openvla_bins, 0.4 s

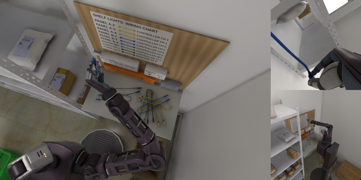R -159 -101 558, 0 -100 -4, -97 1 -23, 1, tips 11 30 105, 13 49 106, 6 37 55, -8 35 49, -18 34 44. Base. Camera 1977, 1 -33 -94

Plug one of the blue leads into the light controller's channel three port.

128 128 128 128 128 128 0 128 128 128 128 128 128 128 128 128 128 128 128 128 128 128 128 128 128
